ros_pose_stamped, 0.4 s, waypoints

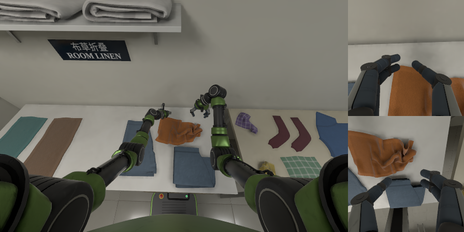R 607 -179 1098, 2 -4 -100, -4 -100 4, 60, tips 0 -39 145, 12 38 147, -12 38 146. L 760 80 942, 74 -4 -68, -13 -99 -7, 24, tips 0 21 145, 12 -20 146, -12 -20 146. Base. Head 0 55. Camera 108 0 1802, 57 0 -82, 0 -100 0
right_pose: {position: {x: 0.6069, y: -0.1787, z: 1.0981}, orientation: {x: 0.999, y: -0.020, z: 0.013, w: 0.022}}
right_gripper: {position: 0.0603}
right_thumb: {thumb_x: 0.0000, thumb_y: -0.0392, thumb_z: 0.1451}
right_index: {index_x: 0.0115, index_y: 0.0382, index_z: 0.1467}
right_middle: {middle_x: -0.0115, middle_y: 0.0383, middle_z: 0.1464}
left_pose: {position: {x: 0.7598, y: 0.0799, z: 0.9424}, orientation: {x: -0.912, y: 0.073, z: -0.403, w: 0.008}}
left_gripper: {position: 0.0239}
left_thumb: {thumb_x: 0.0000, thumb_y: 0.0210, thumb_z: 0.1451}
left_index: {index_x: 0.0115, index_y: -0.0202, index_z: 0.1465}
left_middle: {middle_x: -0.0115, middle_y: -0.0197, middle_z: 0.1462}
base: {forward: 0.0000, left: 0.0000, turn_left: 0.000}
head: {pan: 0.001, tilt: 0.958}

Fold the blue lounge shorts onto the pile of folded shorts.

right_pose: {position: {x: 0.5944, y: -0.1663, z: 1.0511}, orientation: {x: 0.983, y: 0.139, z: 0.080, w: 0.089}}
right_gripper: {position: 0.0623}
right_thumb: {thumb_x: 0.0000, thumb_y: -0.0396, thumb_z: 0.1451}
right_index: {index_x: 0.0115, index_y: 0.0391, index_z: 0.1467}
right_middle: {middle_x: -0.0115, middle_y: 0.0392, middle_z: 0.1464}
left_pose: {position: {x: 0.7030, y: 0.0473, z: 0.9337}, orientation: {x: -0.880, y: 0.264, z: -0.393, w: 0.032}}
left_gripper: {position: 0.0347}
left_thumb: {thumb_x: 0.0000, thumb_y: 0.0269, thumb_z: 0.1451}
left_index: {index_x: 0.0115, index_y: -0.0264, index_z: 0.1465}
left_middle: {middle_x: -0.0115, middle_y: -0.0256, middle_z: 0.1465}
base: {forward: -0.0001, left: -0.0001, turn_left: 0.000}
head: {pan: -0.002, tilt: 0.958}
